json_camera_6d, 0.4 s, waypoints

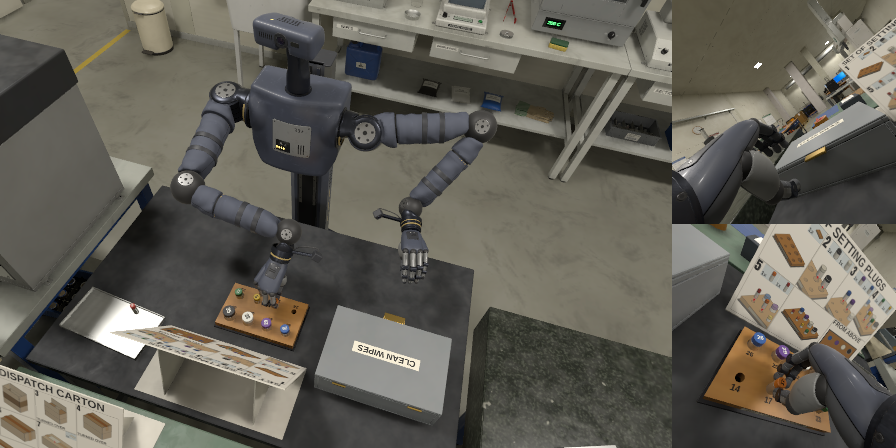R -181 224 1280, -8 67 74, -45 64 -63, 6, tips 16 37 124, 26 60 126, 6 56 124, -10 43 56, -22 42 51. L 199 152 1248, -9 99 8, 0 -8 100, 50, tips 15 -15 124, 21 -79 126, 4 -79 125, -12 -80 122, -27 -82 110. Base. Camera 2005, 6 -63 -77
{"right": {"position": [-0.181, 0.224, 1.280], "rotation": [0.892, 0.381, -0.245, -0.446, 0.641, -0.625], "gripper": 0.006, "thumb": [0.016, 0.037, 0.124], "index": [0.026, 0.060, 0.126], "middle": [0.006, 0.056, 0.124], "ring": [-0.010, 0.043, 0.056], "little": [-0.022, 0.042, 0.051]}, "left": {"position": [0.199, 0.152, 1.248], "rotation": [-0.996, -0.088, -0.012, -0.005, -0.081, 0.997], "gripper": 0.050, "thumb": [0.015, -0.015, 0.124], "index": [0.021, -0.079, 0.126], "middle": [0.004, -0.079, 0.125], "ring": [-0.012, -0.080, 0.122], "little": [-0.027, -0.082, 0.110]}, "base": [0.000, 0.000, 0.000]}

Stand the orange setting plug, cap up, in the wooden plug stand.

{"right": {"position": [-0.182, 0.227, 1.285], "rotation": [0.891, 0.382, -0.244, -0.446, 0.642, -0.623], "gripper": 0.000, "thumb": [0.020, 0.062, 0.113], "index": [0.021, 0.040, 0.117], "middle": [0.006, 0.050, 0.122], "ring": [-0.010, 0.042, 0.056], "little": [-0.022, 0.042, 0.051]}, "left": {"position": [0.199, 0.152, 1.248], "rotation": [-0.996, -0.088, -0.012, -0.005, -0.081, 0.997], "gripper": 0.049, "thumb": [0.015, -0.015, 0.124], "index": [0.021, -0.079, 0.126], "middle": [0.004, -0.079, 0.125], "ring": [-0.012, -0.080, 0.122], "little": [-0.027, -0.082, 0.110]}, "base": [0.000, 0.000, 0.000]}
